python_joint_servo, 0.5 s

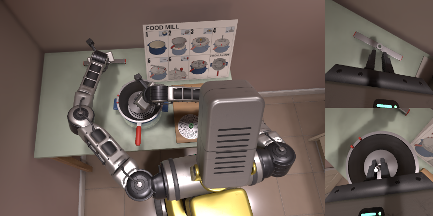R joints 66 -8 -71 87 -136 85 38, 429 186 143, 35 37 -86, 72 -70 -1, 11. L joints 89 37 -106 57 -100 49 37, 677 329 94, 52 7 -85, 15 -99 1, 18. Torso joints 474. Base. Camera 3 175 1149, 34 -8 -94, -19 -98 1
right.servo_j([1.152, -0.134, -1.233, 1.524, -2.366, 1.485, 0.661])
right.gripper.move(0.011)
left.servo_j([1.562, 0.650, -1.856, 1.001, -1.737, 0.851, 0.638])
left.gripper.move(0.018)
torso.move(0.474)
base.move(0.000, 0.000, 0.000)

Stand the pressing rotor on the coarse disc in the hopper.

right.servo_j([1.137, -0.133, -1.255, 1.526, -2.388, 1.470, 0.670])
right.gripper.move(0.000)
left.servo_j([1.484, 0.559, -1.826, 0.816, -1.685, 0.803, 0.527])
left.gripper.move(0.040)
